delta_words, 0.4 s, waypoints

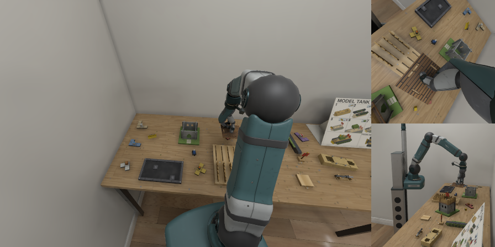R 252 568 537, 60 80 -6, -79 60 13, 0, tips 51 52 112, 20 43 117, 6 43 74. Base. Camera 1552, 0 71 70, 100 0 0

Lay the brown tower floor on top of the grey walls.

R left 87 down 18 away 47 tipaway 1 cw 2t496501501i500498498m500500500 B500500500
